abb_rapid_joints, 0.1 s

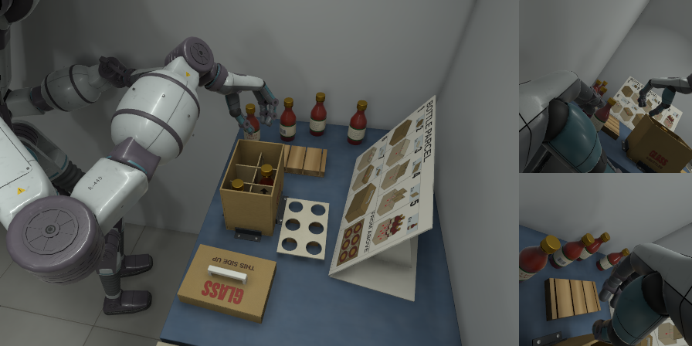R joints 64 55 -58 125 32 -75 30, 650 -200 192, 24 -27 -94, 88 46 9, 30, tips 21 33 153, 30 83 154, 6 83 155. L joints -19 5 0 138 66 -38 11, 407 45 145, 29 -91 -28, -94 -23 -24, 119, tips 21 13 152, 30 -130 154, 6 -130 154. Torso joints 539. Camera 528 -943 776, 11 69 -72, 98 -20 -3
T_ROB_R: MoveAbsJ [63.7,54.5,-57.7,125.3,32.1,-75.5,30.3], vmax, fine, tool0;
T_ROB_R: g_MoveTo 29.7;
T_ROB_R: Set_thumb [21.2,32.8,152.8];
T_ROB_R: Set_index [30.0,82.8,154.2];
T_ROB_R: Set_middle [6.0,83.1,154.6];
T_ROB_L: MoveAbsJ [-19.3,5.0,0.2,137.8,65.6,-37.9,10.6], vmax, fine, tool0;
T_ROB_L: g_MoveTo 119.0;
T_ROB_L: Set_thumb [21.4,13.5,151.9];
T_ROB_L: Set_index [29.9,-129.6,153.6];
T_ROB_L: Set_middle [5.8,-130.1,154.5];
Set_torso [539.5];

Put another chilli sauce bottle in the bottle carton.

T_ROB_R: MoveAbsJ [64.4,45.4,-59.1,124.6,24.1,-88.2,39.6], vmax, fine, tool0;
T_ROB_R: g_MoveTo 29.1;
T_ROB_R: Set_thumb [21.1,32.9,152.8];
T_ROB_R: Set_index [30.0,82.6,154.2];
T_ROB_R: Set_middle [5.5,83.0,154.5];
T_ROB_L: MoveAbsJ [-19.3,5.0,0.2,137.8,65.7,-37.9,10.6], vmax, fine, tool0;
